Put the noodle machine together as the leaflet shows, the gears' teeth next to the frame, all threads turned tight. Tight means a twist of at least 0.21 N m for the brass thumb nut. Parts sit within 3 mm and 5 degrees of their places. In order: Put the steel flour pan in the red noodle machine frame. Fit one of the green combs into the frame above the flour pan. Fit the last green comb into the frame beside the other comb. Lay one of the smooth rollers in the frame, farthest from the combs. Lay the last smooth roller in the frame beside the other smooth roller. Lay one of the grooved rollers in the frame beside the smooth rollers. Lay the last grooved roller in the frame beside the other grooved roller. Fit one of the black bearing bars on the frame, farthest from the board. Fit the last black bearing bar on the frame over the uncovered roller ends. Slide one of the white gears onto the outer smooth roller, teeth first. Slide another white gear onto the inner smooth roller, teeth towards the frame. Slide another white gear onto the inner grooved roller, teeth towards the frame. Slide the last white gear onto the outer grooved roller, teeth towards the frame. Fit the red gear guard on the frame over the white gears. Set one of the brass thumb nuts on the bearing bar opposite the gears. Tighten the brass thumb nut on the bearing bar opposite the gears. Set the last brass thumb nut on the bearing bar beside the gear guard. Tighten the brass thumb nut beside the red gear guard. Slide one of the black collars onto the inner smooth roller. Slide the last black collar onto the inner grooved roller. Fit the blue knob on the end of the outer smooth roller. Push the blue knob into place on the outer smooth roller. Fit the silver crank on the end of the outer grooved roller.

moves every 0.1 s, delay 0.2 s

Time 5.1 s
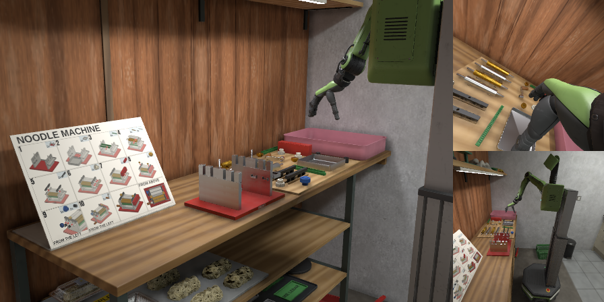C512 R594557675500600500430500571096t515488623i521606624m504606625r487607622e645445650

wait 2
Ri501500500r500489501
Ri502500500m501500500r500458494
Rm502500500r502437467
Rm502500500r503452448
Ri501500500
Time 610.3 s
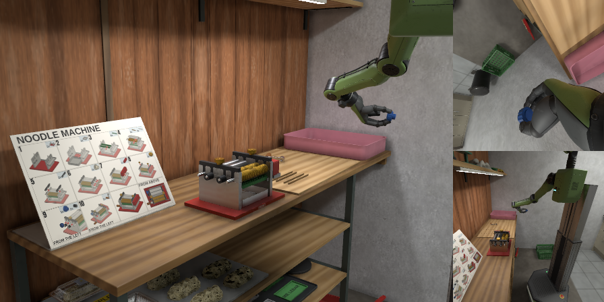C512 R652554658594497466520584550028t516526624i523568625m507569625r490543556e631502606

R513492494492503497500t501520494i499490498m499490497
Rt500516496i499492498m499492498
hold
Rm500491497
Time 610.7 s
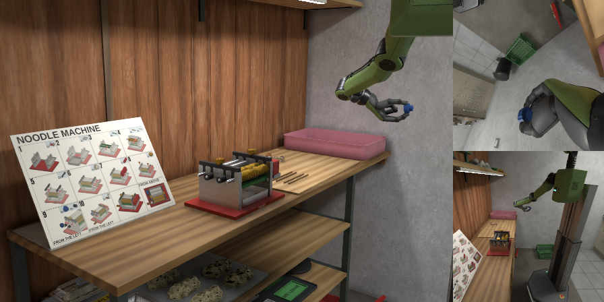C512 R663548655590481460532590529028t516526624i524568625m506569625r490543556e630499609

hold
B500500503
B500500510
R500499500 B500500519
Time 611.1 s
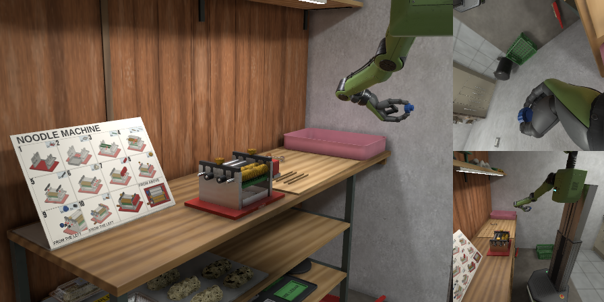C512 R663548654590481460532590529028t515525624i524568625m506569625r490543556e630499609

B500500527
R498499500 B500500535
B500500541
B500500548
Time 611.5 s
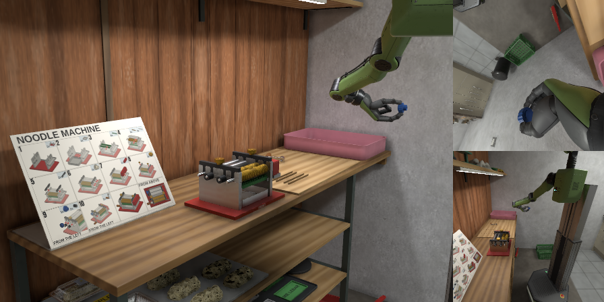C512 R656548656592481465530590530028t515525624i524568625m506569625r490543556e625499609

B500500554
R499500499 B500500560
B500500565
B500500570
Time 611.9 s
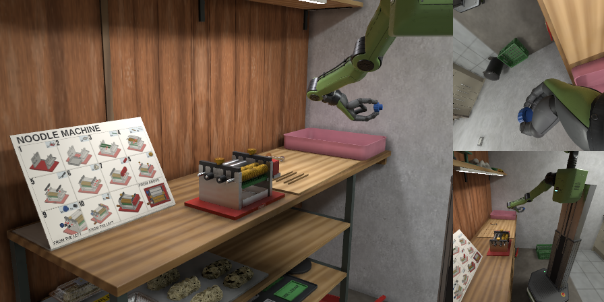C512 R637548659595481476527590534028t515525624i524568625m506569625r490543556e609499608

B500500575
R499499500 B500500578
B500500581
B500500583
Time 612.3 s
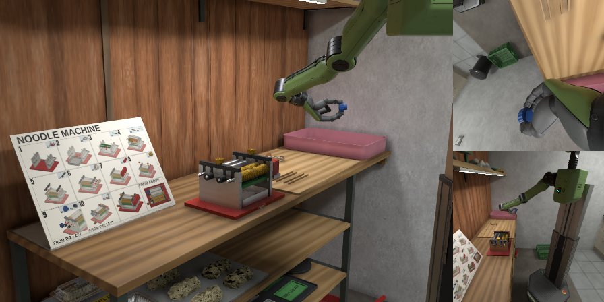C512 R600548658598481497518590539028t515525624i524568625m506569625r490543556e587499603

R500500499 B500500585
B500500586
B500500586
B500500586
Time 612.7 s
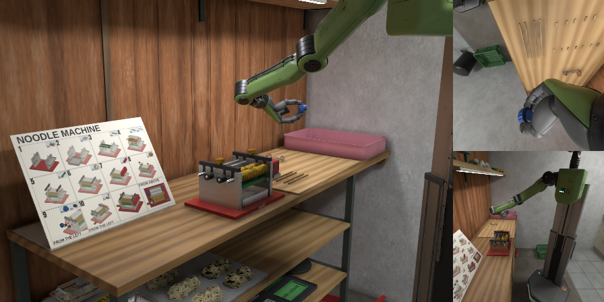C512 R561548648596481521508590542028t515525624i524568625m506569625r490543556e561499592

B500500584
B500500582
Rt502517496 B500500580
B500500576
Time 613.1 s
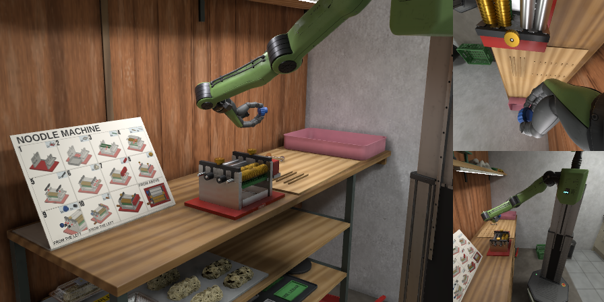C512 R524548628587481545498590543028t515525624i524568625m506569625r490543556e539499574

B500500573
B500500568
B500500562
B500500556
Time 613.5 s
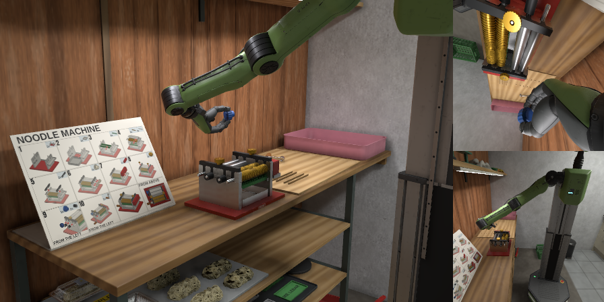C512 R497548602575481563488590541028t515525624i524568625m506569625r490543556e524499553

R501500501 B500500550
B500500544
B500500537
R500499501 B500500530
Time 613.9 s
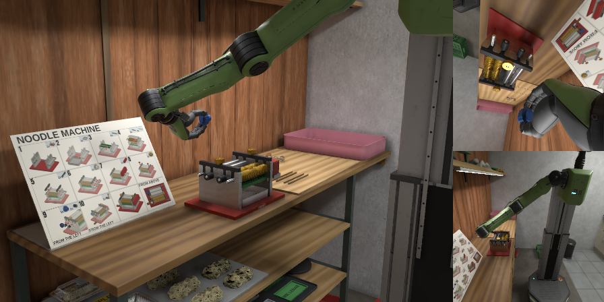C512 R482548582564481574482590539028t515525624i524568625m506569625r490543556e515499536

B500500522
R500500501 B500500514
R501500501 B500500506
R501500501
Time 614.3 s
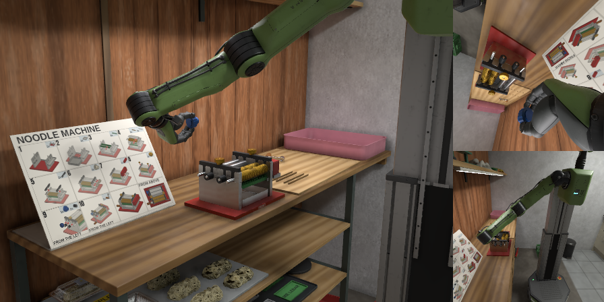C512 R473548567556481581478590537028t515525624i524568625m506569625r490543556e512499526

hold
hold
hold
hold
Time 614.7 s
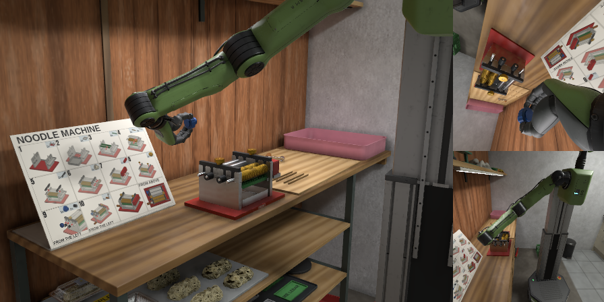C512 R473548565555481581477590537028t515525624i524568625m506569625r490543556e512499524

R500503500e500503500
R500510500e500510500
R500518500e500518500
R500525500e500523499
R500529500e501524498
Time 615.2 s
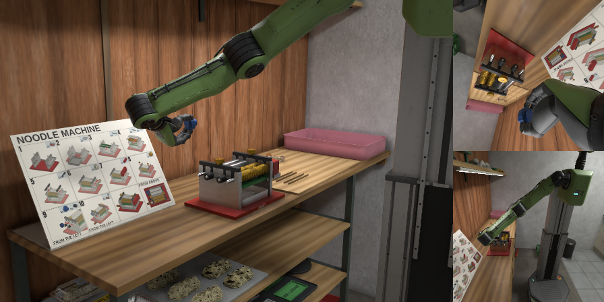C512 R473549565555481581477590536028t515525624i524568625m506569625r490543556e512501524

R500527499e500524499
R499524499e500523500
R499522500e500522500
R499521500e500522501
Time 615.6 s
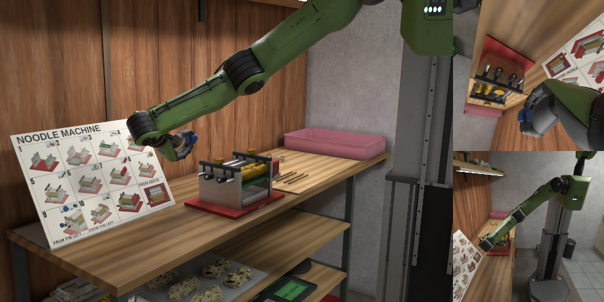C512 R473561565555482581477591536028t515525624i524568625m506569625r490543556e512511524

R499518500e499521502
R499511500e500514502
R500503500
hold
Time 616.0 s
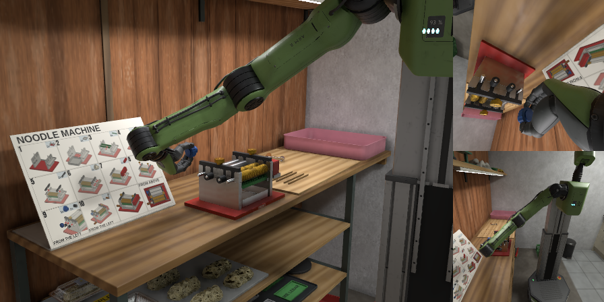C512 R473570565555481581477590536028t515525624i524568625m506569625r490543556e512521524

hold
hold
hold
hold
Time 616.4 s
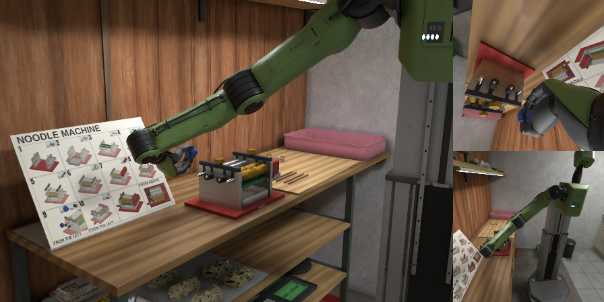C512 R473571565555481581477590537028t515525624i524568625m506569625r490543556e512522525

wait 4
R500500499
hold
hold
hold
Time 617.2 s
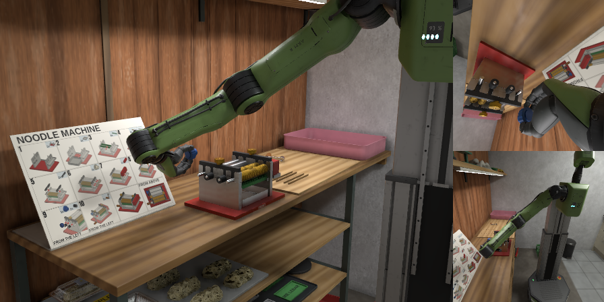C512 R473571565555481581478590536028t515525624i524568625m506569625r490543556e512522525

R499505497495500497500
R498513494490500494500
R500527496491497499500
R503538501495493505500
R505537504495493504500
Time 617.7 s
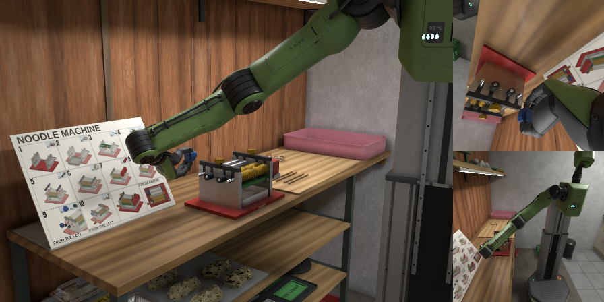C512 R472574564555484582482594530028t515525624i524568625m506569625r490543556e510521521

R504527503494495500500t503519494i499491498m500490496
R502514501t503522494i499490498m500489496
R500505499498499500500t502520495i499491498
Rt501516496i499492498m499491497
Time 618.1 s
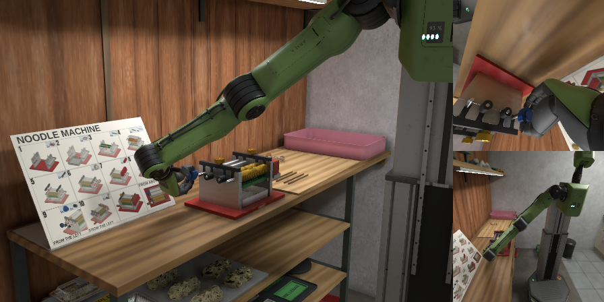C512 R474588565548493587476595521028t515525624i524568625m506569625r490543556e512525518

hold
hold
hold
hold
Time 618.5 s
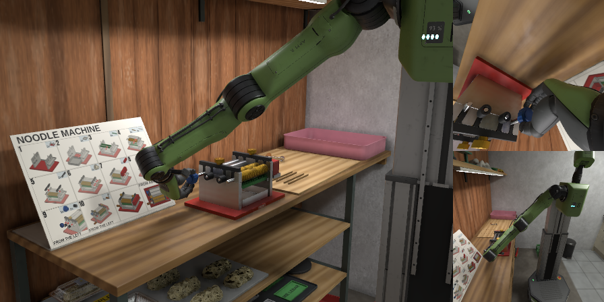C512 R474589565547494588476595519028t516525624i524568625m506569625r490543556e512525517

R499496500497500495500
R498491500493500491500
R497485499490501488500
R497480497489500486500
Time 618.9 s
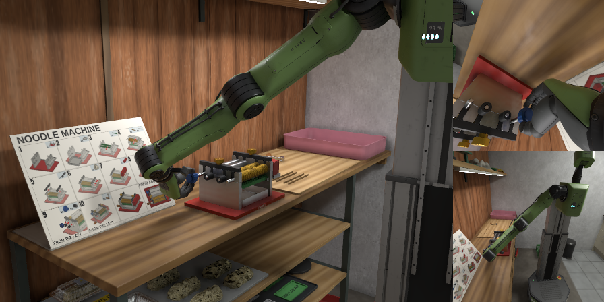C512 R473588565547495588481597516028t516525624i524568625m506569625r490543556e511524516

R492472494489500486500
R489466493489500488500
R492467495492501489500
R498474498495502491500
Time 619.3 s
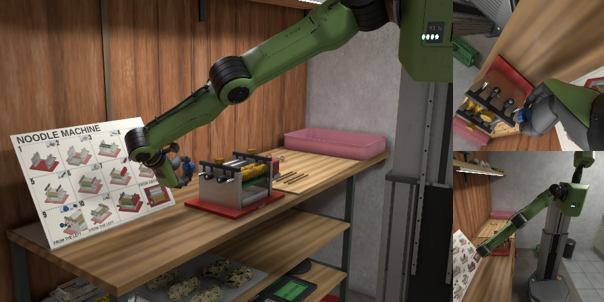C512 R471579564547500588500600500028t516525624i524568625m506569625r490543556e503514511

R500485500498501495500
R501495500
Rt500517495m500492497
hold
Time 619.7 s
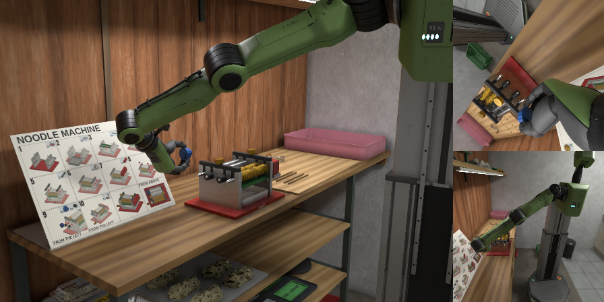C512 R469570563548501588510599493028t516525624i524568625m506569625r490543556e500507511

R501500500502501501500
R500500501508503505500
R501501503515504510500
R503506503521505516500
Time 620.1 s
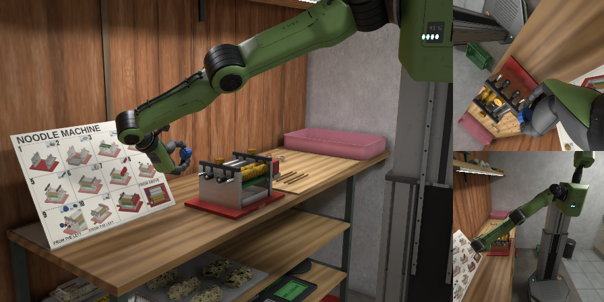C512 R469570563548500587509599495028t515525624i524568625m506569625r490543556e500507511

R507514503522504519500
R509529503514499517500
R508540504504495512500t502519495i499491498m500490497
R506539503500493509500t502517496i499492498m500491497
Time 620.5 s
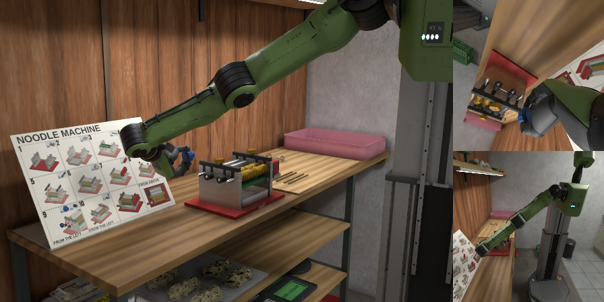C512 R471572564555488583489597521028t515525624i524568625m506569625r490543556e506517517

R505530502500494508500t502519495i498491498m500490497
R503517501t501517496i498492498m500491497
R501506500t501516496
hold
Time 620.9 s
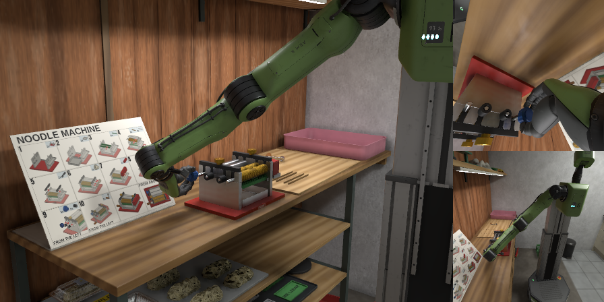C512 R474588565549493587472593523028t515525624i523568625m506569625r490543556e513525519

hold
hold
hold
hold
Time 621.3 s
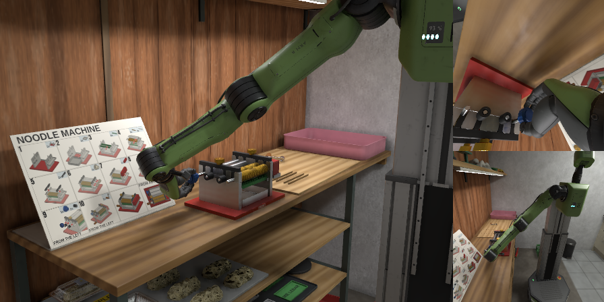C512 R474589565549494587471593523029t515525624i523568625m506569625r490543556e513526519

hold
Rt502520494i499491497m500490496
R500500502501500501500t502524493i499489497m499488496
R500500503501500502500
R501500503501500502500t503524492i499489497
R501500502502500502500
R501500501502500502500
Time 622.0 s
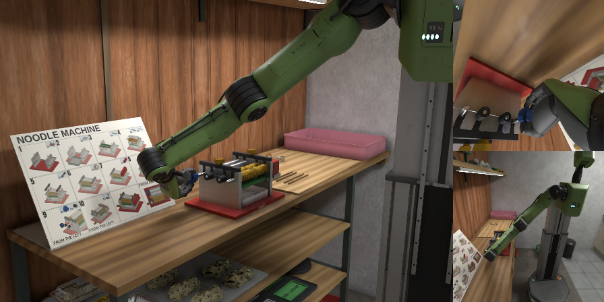C512 R474589566549494587470592524028t515525624i523568625m506569625r490543556e513526519

R501500500501500502500
R501500500501500502500
R501500501502500502500
hold
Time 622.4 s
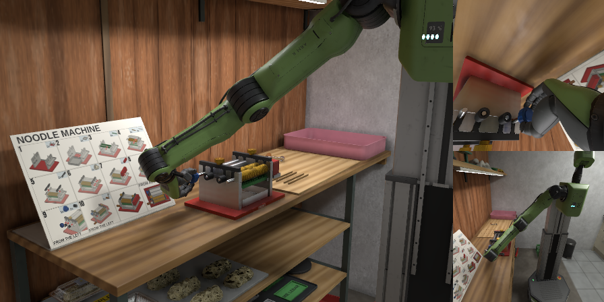C512 R474589567549493587468591525028t515526624i524568625m506569625r490543556e514527521

R502499502501500501500
R501499501501500502500
R501500501501500502500
R501500501501500502500
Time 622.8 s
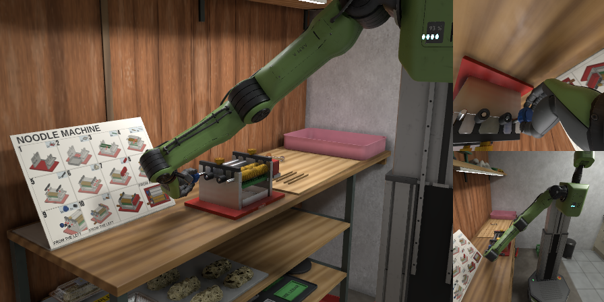C512 R474589567550493587466590527028t515526624i524568625m506569625r490543556e515527522

R502500501
R502499501501500501500
R502499501501500501500
R501500502501500502500
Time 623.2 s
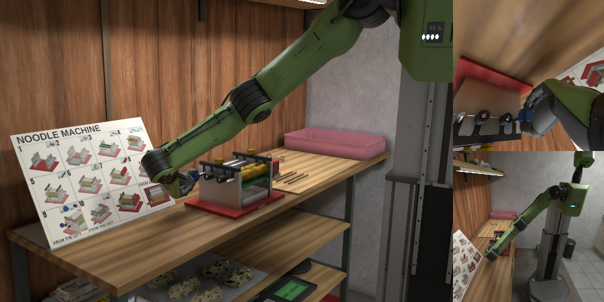C512 R475589568550493586463588529028t515526624i524568625m506569625r490543556e516528523

R501500502501500502500t501523493
R501499502501500502500
R502499501501500501500
R502499502501500501500
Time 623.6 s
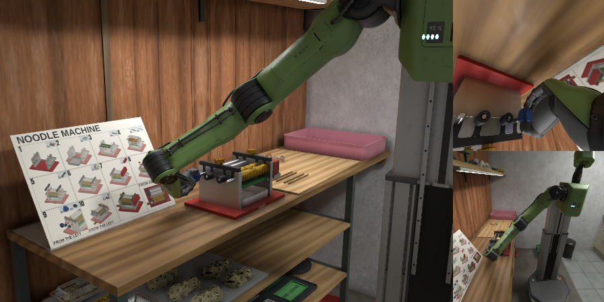C512 R475589568550492586462587530028t515526624i524568625m506569625r490543556e517528524

R502500502501500501500t503527491i498486496m500486494
R503500503501500502500t503530489i498485495m500484493
Rt504533487i498483495m500482493
R503499504501500501500m500483493
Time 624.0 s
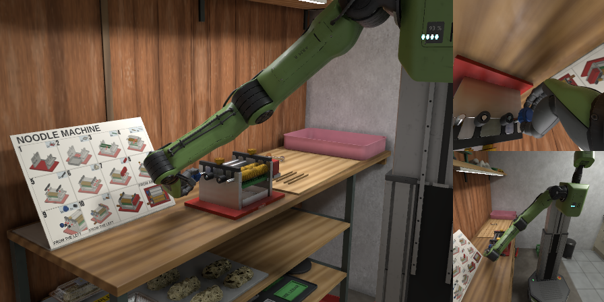C512 R475589568550492586460586531028t514526624i524568625m506569625r490543556e518528526

R503499504502500501500
R504500505
R504500505501501501500
R504500506501501501500
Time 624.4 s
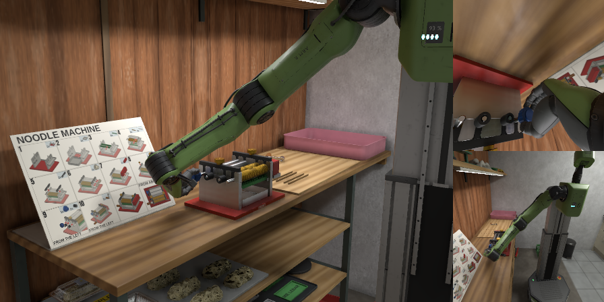C512 R476589569550491586458585533027t514526624i524567625m507569624r490543556e518529527

R504500506502500501500
R505500507502500501500
R505500507502501501500
R505500507502501501500
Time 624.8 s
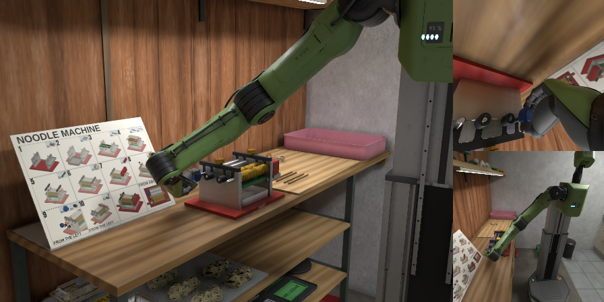C512 R476589569550491586456583534027t514526624i524567625m507569624r490543556e519529528

R505500508502500501500
R506500509502500501500t506533487
R506500509502501501500
R506500509502501501500
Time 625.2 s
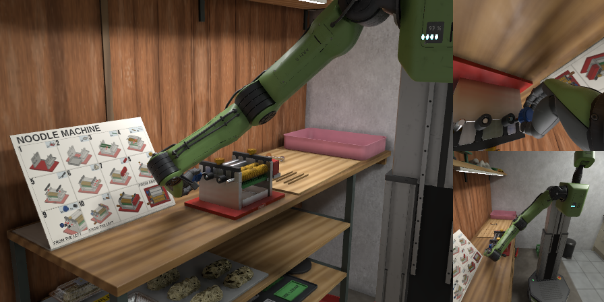C512 R476589569550491586454582535027t513526624i524567625m507569624r490543556e520529529

R501499501500500500500
R501499501
hold
hold
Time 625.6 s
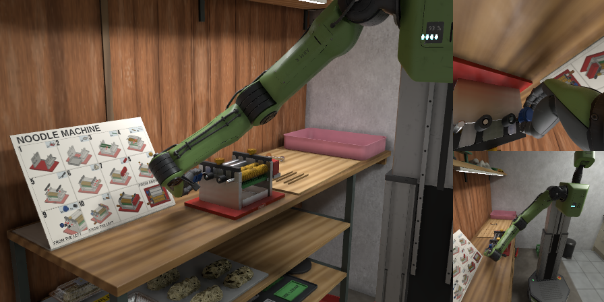C512 R477589569550491586453581536027t514526624i524567625m507569624r490543556e520530530

R502500502
hold
Rt506541481i497479492m498479491
R503500503t507544478i497477491m498477490
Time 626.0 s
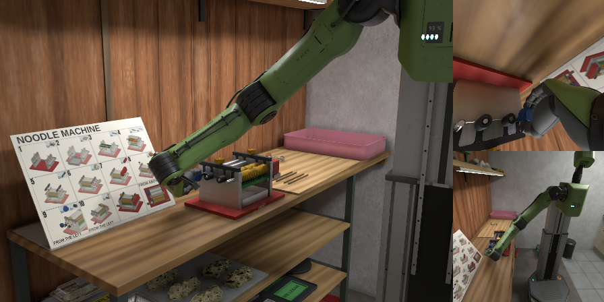C512 R477589569550492586453581535027t515526624i524567625m507569624r490543556e520529530

R504500504501500500500
R504500505502500501500t507544478
R505500507
R505500508502501501500
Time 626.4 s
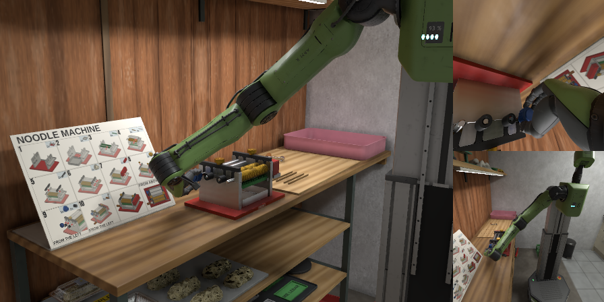C512 R477589569550492586453581535026t515527624i525567625m505569624r490543556e520530530

R505500509
R506500510502501501500
R507500510502501501500
R507500511
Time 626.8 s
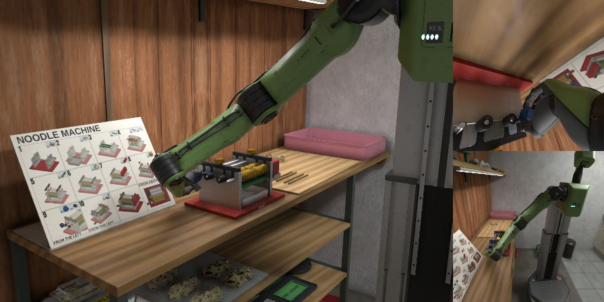C512 R477589570550491586452580536025t516527624i525566624m504569624r490543556e521530531

R507500511502501500500
R508500512502501501500t503542479m502476490
R508500512502501501500
R507500511502501501500
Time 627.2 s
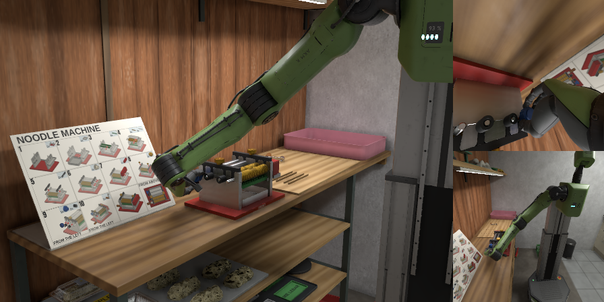C512 R478589570550491586451579537024t518528623i525566624m503568624r490543556e522530532

R507500511
R508500512502501500500t503543477i495481493m499477490
R508500513502502500500
hold
